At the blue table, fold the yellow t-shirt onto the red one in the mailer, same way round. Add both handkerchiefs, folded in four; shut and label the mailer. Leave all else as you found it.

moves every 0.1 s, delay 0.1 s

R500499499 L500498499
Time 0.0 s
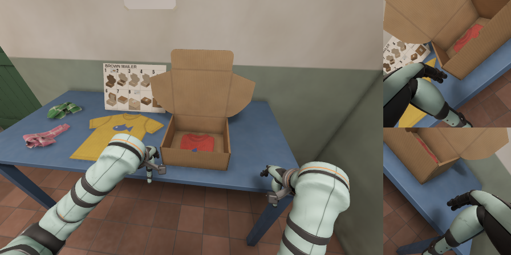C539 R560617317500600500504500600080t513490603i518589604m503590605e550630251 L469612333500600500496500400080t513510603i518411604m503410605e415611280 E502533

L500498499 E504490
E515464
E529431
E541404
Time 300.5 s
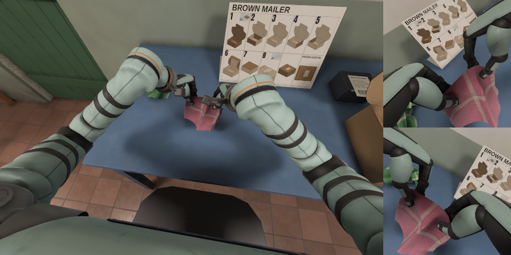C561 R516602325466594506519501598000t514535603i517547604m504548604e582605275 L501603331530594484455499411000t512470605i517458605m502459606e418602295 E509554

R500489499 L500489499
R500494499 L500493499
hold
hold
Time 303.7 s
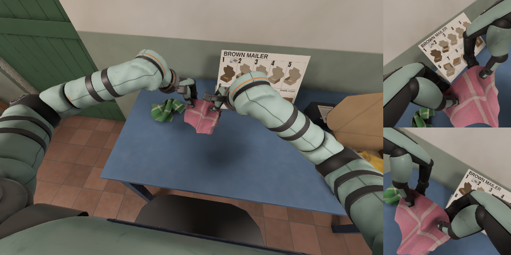C556 R519602337467594506519501598000t514535603i517547604m504548604e590596286 L503602343531594483455499411000t512470605i517458605m502459606e409577311 E509554

B494464501
B493454501
B491447502
B490441502
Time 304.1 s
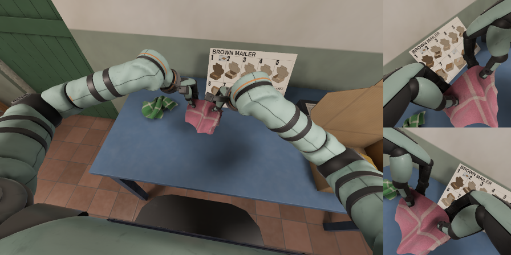C556 R519602337467594506519501598000t514535603i517547604m504548604e589596286 L504602343530594483455499411000t512470605i517458605m502459606e407577312 E509554

B490438501
B489437501
R500498499 B489437502
B490439502
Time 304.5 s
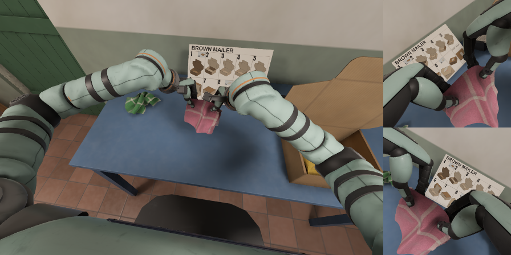C556 R518602337467594506519501598000t514535603i517547604m504548604e586596287 L502602343530594483455499411000t512470605i517458605m502459606e405577312 E509554

B490443501
B491449501
B493457501
B495466501
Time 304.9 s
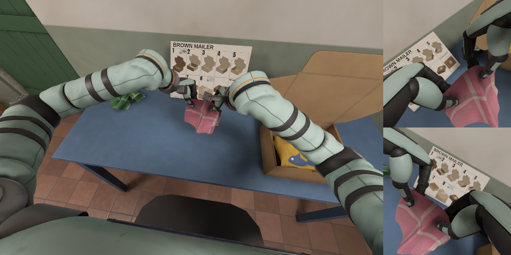C556 R518602337466594506519501598000t514535603i517547604m504548604e586596287 L502602344530594483455499411000t512470605i517458605m502459606e404577312 E509554

B496476501
B497487501
B499494500
B501492500
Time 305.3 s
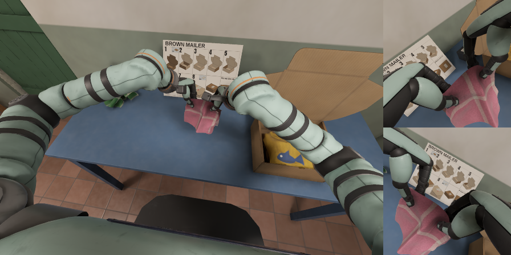C556 R517602338466594506519501598000t514535603i517547604m504548604e587596287 L501602344530594483455499411000t512470605i517458605m502459606e406577311 E509554

B503483500
B504472500
B505462500
B505453500
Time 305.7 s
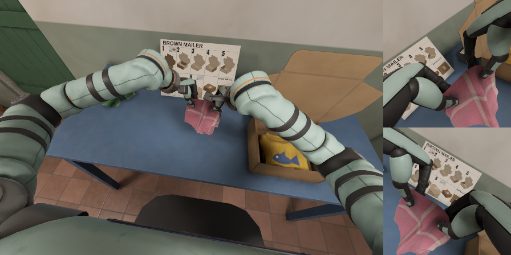C556 R520602337467594506519501598000t514535603i517547604m504548604e591596286 L504602343531594483455499411000t512470605i517458605m502459606e410577311 E509554

B506447499
B507441499
B508438500
B508436500
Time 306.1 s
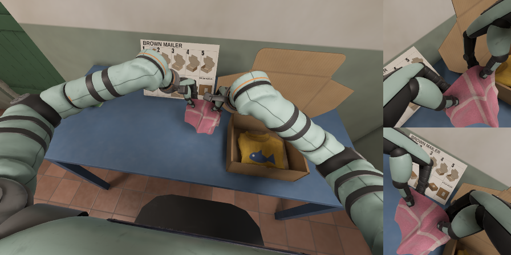C556 R518602337467594506519501598000t514535603i517547604m504548604e586596286 L503602344530594483455499411000t512470605i517458605m502459606e405577312 E509554

B508435500
B508435500
B507437500
B507442500
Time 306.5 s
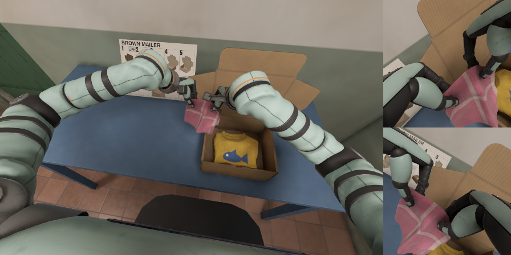C556 R518602337467594506519501598000t514535603i517547604m504548604e586596286 L502602343530594483455499411000t512470605i517458605m502459606e404577311 E509554

B506448499
B505455499
B505463500
B504472500
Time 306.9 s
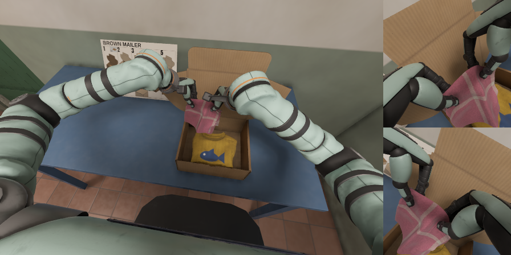C556 R517602337466594506519501598000t514535603i517547604m504548604e586596286 L502602343530594483455499411000t512470605i517458605m502459606e404577311 E509554

B502481500
B501492500
hold
hold
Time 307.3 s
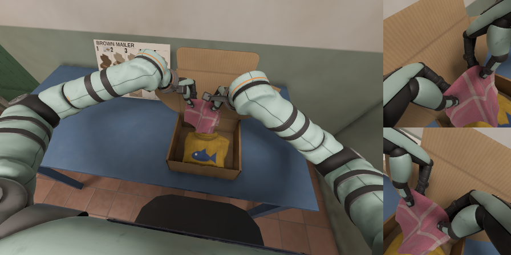C556 R517602337466594506519501598000t514535603i517547604m504548604e587596286 L502602343530594483455499411000t512470605i517458605m502459606e406577311 E509554

hold
hold
hold
hold
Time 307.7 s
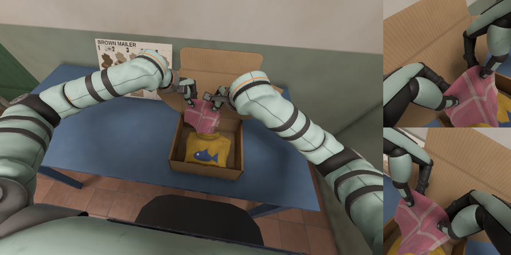C556 R518602337467594506519501598000t514535603i517547604m504548604e590596286 L503602343530594483455499411000t512470605i517458605m502459606e409577311 E509554

hold
hold
hold
hold
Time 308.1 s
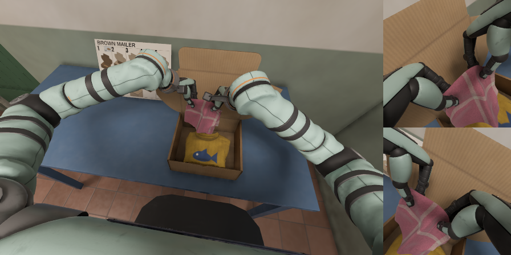C556 R518602337467594506519501598000t514535603i517547604m504548604e589596286 L502602343530594483455499411000t512470605i517458605m502459606e408577311 E509554

E493497
E476487
E460478
E458477
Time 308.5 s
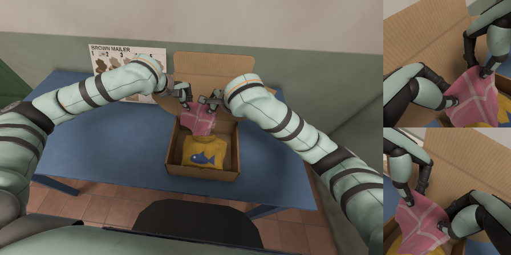C554 R512602338466594504513501599000t514535603i517547604m504548604e586596291 L496603343531594485460499408000t512470605i517458605m502459606e404578306 E505553

hold
hold
hold
hold
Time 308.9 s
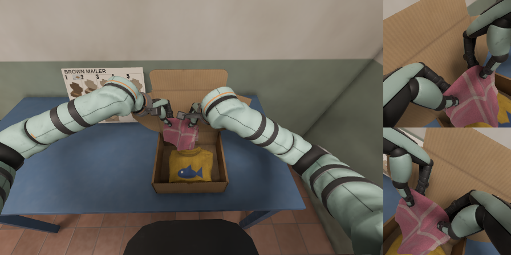C550 R500603338466594500501501600000t514535603i517547604m504548604e579597300 L483604341533594489471499404000t512470605i517458605m502459606e396579293 E498549

hold
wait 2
R502503501503499500500 L502503501502499500500
R504508504505498500500 L503508503505497500500
R506512507507498500500 L505512504508496500500
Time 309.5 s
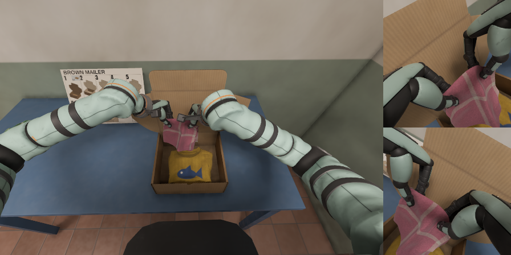C550 R500605338466594502500498600000t514535603i517547604m504548604e579598300 L483605342533594491473501404000t512470605i517458605m502459606e396580292 E498549

R507515509509498499500 L506515505510495500500
R508517509510497499500 L506516506510495499500
R508517510511497500500 L506517506510495499500
R507517509510497500500 L506517506510494500500
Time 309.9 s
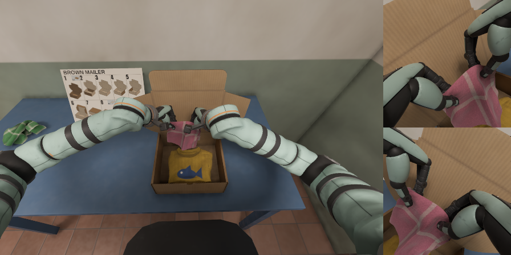C550 R503612343467593513496485599000t514535603i517547604m504548604e584602295 L485612345534594507480515403000t512470605i517458605m502459606e398588290 E498549

R507517509510497500500 L505516506511494500500
R507517510510498500500 L505517506511495500500
R507517510510498500500 L505517506510495500500
R507516509510497499500 L505515505510495499500
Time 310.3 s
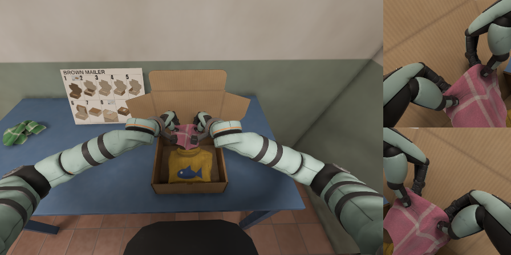C550 R505620349467591526492470595000t514535603i517547604m504548604e590604290 L488620349532591524488530405000t512470605i517458605m502459606e403598285 E498549

R507514508509497499500 L505514505509495499500
R506510506506498500500e507499496 L504511504507496500500
R504507504504499500500e504499498 L502507502505498500500
R502503502503500500500e501500499 L500503500503499500500
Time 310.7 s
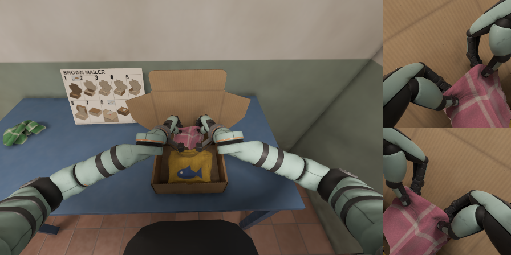C550 R508626353466587535488459590000t514535603i517547604m504548604e594605286 L490626352531588537494541409000t512470605i517458605m502459606e408606281 E498549

hold
L499498499
hold
hold
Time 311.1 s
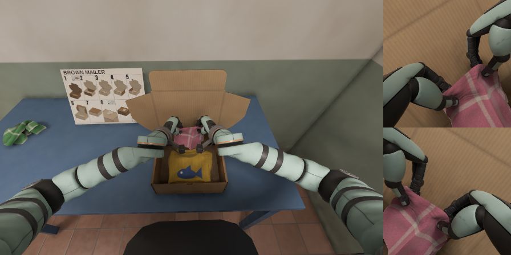C550 R508627353466587537488457590000t514535603i517547604m504548604e594605286 L490627352531587539494542410000t512470605i517458605m502459606e409607280 E498549

hold
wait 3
R500498499 L499499499
R500501499 L499501499
R501504498 L500505498499500500500
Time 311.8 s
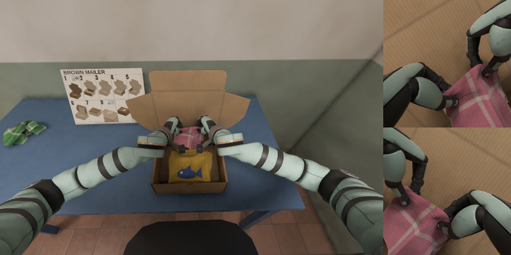C550 R508627353466587537488457590000t514535603i517547604m504548604e594605286 L490627352531587539494542410000t512470605i517458605m502459606e409608280 E498549

R502508498499500500500 L500509498
R502511497498501500500 L500511497499500500500
R501512496 L500511496499500500500
R501511495499500500500 L500511495499500500500
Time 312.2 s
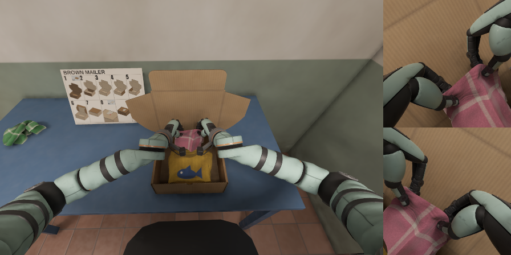C550 R509631352467587536488459590000t514535603i517547604m504548604e594606284 L490631352531587538494541409000t512470605i517458605m502459606e409609279 E498549

R501511495498500500500 L500511494498500500500e500501498
R501511494498500500500 L500511494498500500500e499501499
R501511493498500500500 L500511493498500500500
R501511492497500500500 L500511492497500500500
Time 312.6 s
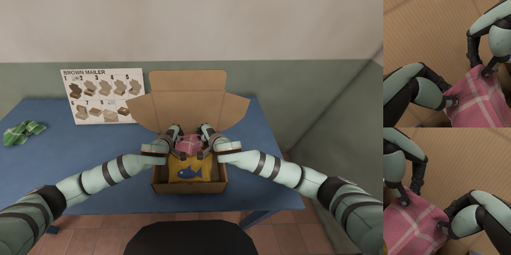C550 R509637351466588534488461591000t514535603i517547604m504548604e594608282 L491637350531588536495539408000t512470605i517458605m502459606e410610277 E498549

R501510492 L499510492
R501510492498500500500 L499510492498500500500
R501509491497500500500e501501497 L500510491497500500500
R501509491497500500500e501500498 L500509491497500500500
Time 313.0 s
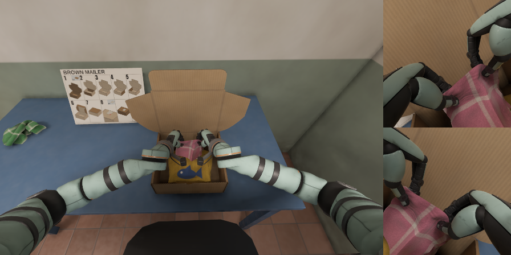C550 R509643347466589530488464592000t514535603i517547604m504548604e594610279 L491642346531589533495536407000t512470605i517458605m502459606e410612275 E498549

R501509491497500500500e500501497 L500509490497500500500
R501509490497500500500e500502496 L500509490496500500500
R501508489496500500500 L500508489496500500500
R501507489496500500500 L500507489496500500500
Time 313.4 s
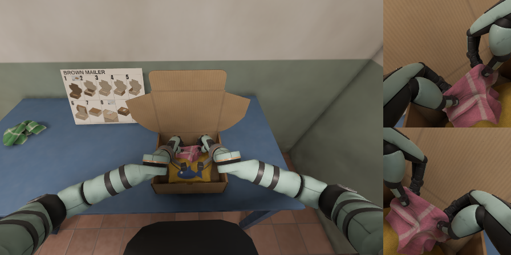C550 R509648343466591526488468594000t514535603i517547604m504548604e594611278 L491648343531591528495531405000t512470605i517458605m502459606e410614273 E498549

R501507489496501500500 L499507489496500500500
R501507489496501500500 L499508488496500500500
R501507489496500499500 L500507488496500500500
R501506489496500499500 L500506488496500500500
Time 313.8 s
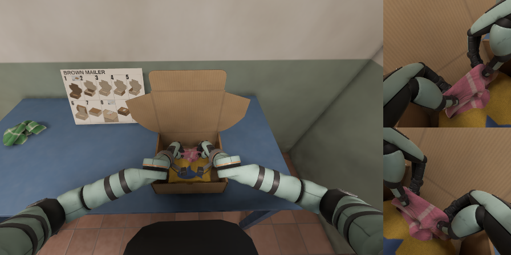C550 R509652339466592520488474596000t514535603i517547604m504548604e595613276 L491652338532592522495525403000t512470605i517458605m502459606e410615270 E498549

R501505488496500500500 L500506488496500500500e497500498
R501505487496500500500 L500505487496500500500
R501505487496500500500 L500504487496500500500
R500504487496500500500 L499504487496500500500
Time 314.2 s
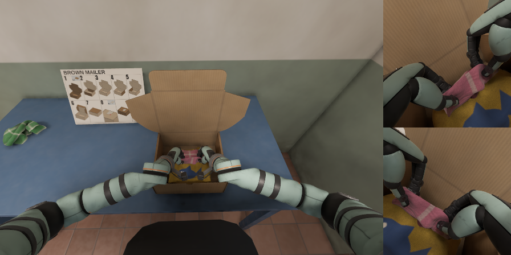C550 R510655333467593515488480597000t514535603i517547604m504548604e595613273 L491655333532593517495519402000t512470605i517458605m502459606e409616269 E498549

R500503487496500500500 L499504487496500500500
R501503488497500500500e503499499 L500503488496500500500
R501502491498500500500e503499500 L500502491
R501501494498500500500e501500499 L500501494498501500500
